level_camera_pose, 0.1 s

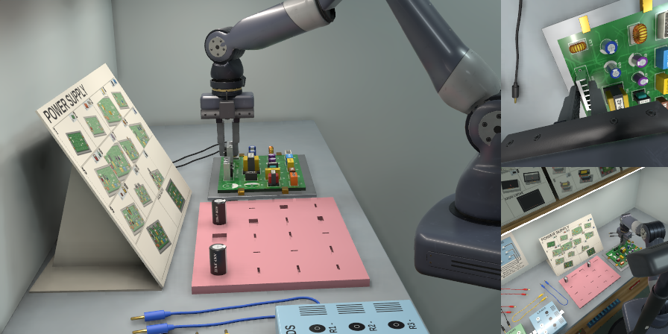R -59 399 1459, -1 100 0, 100 1 1, 17. Camera 453, -1 29 96, 100 3 0
R485600615499600500600501501017

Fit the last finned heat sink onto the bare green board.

R485600615499600500600501501000
